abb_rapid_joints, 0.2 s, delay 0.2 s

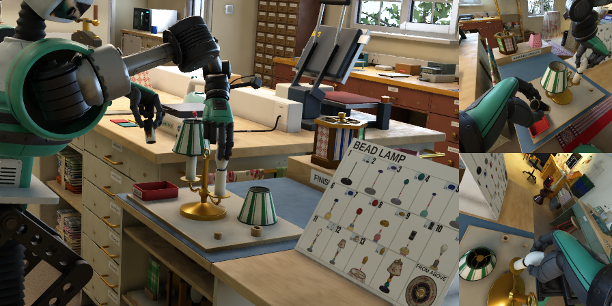R joints 119 3 -122 68 115 -109 168, 507 -74 193, 1 -1 -100, -42 -91 0, 24, tips 13 27 124, 23 65 125, 6 66 125, -10 43 56, -22 42 51. L joints 12 51 10 128 79 -77 33, 430 201 222, -11 -56 -82, -98 18 0, 21, tips 15 -29 124, 24 -65 125, 5 -66 125, -10 -42 57, -22 -41 52. Torso joints 241. Base. Camera -373 -1483 572, 52 82 -22, 85 -52 6
T_ROB_R: MoveAbsJ [118.7,3.2,-121.8,67.8,114.8,-108.8,168.4], vmax, fine, tool0;
T_ROB_R: g_MoveTo 23.8;
T_ROB_R: Set_thumb [13.2,26.6,123.8];
T_ROB_R: Set_index [23.2,64.7,124.6];
T_ROB_R: Set_middle [5.7,66.1,124.7];
T_ROB_R: Set_ring [-10.3,42.7,56.1];
T_ROB_R: Set_little [-22.0,41.8,50.9];
T_ROB_L: MoveAbsJ [11.9,51.1,9.8,128.2,79.2,-76.5,32.7], vmax, fine, tool0;
T_ROB_L: g_MoveTo 21.2;
T_ROB_L: Set_thumb [14.7,-29.0,124.4];
T_ROB_L: Set_index [24.2,-64.7,125.5];
T_ROB_L: Set_middle [5.4,-65.9,125.5];
T_ROB_L: Set_ring [-10.3,-41.9,57.4];
T_ROB_L: Set_little [-21.5,-41.1,52.0];
Set_torso [241.3];
Set_base [0.0,0.0,0.0];

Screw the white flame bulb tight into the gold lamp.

T_ROB_R: MoveAbsJ [119.1,3.5,-121.7,68.3,114.8,-108.8,167.9], vmax, fine, tool0;
T_ROB_R: g_MoveTo 27.2;
T_ROB_R: Set_thumb [13.2,25.4,123.9];
T_ROB_R: Set_index [23.6,67.0,124.7];
T_ROB_R: Set_middle [5.7,68.4,124.9];
T_ROB_R: Set_ring [-10.5,42.6,55.9];
T_ROB_R: Set_little [-21.6,41.7,51.1];
T_ROB_L: MoveAbsJ [11.8,51.1,9.9,128.2,79.2,-76.5,32.6], vmax, fine, tool0;
T_ROB_L: g_MoveTo 6.7;
T_ROB_L: Set_thumb [14.3,-34.8,122.5];
T_ROB_L: Set_index [23.8,-62.3,125.0];
T_ROB_L: Set_middle [5.4,-61.7,124.2];
T_ROB_L: Set_ring [-10.5,-42.1,57.3];
T_ROB_L: Set_little [-21.2,-41.1,51.9];
Set_base [0.1,-0.1,0.0];
